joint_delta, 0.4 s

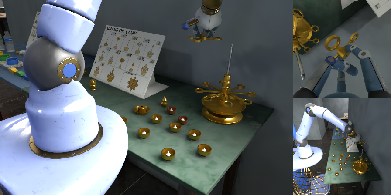R joints 5 28 -12 95 62 40 -88, 679 -30 304, 60 35 -72, 62 37 70, 30, tips 0 28 103, 20 5 150, -19 6 150. Torso joints 588. Base. Camera -195 -420 500, 71 54 -44, 61 -80 0

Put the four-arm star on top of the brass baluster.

R517480481494484517528485t500500500i487499496m514498495 B500500500
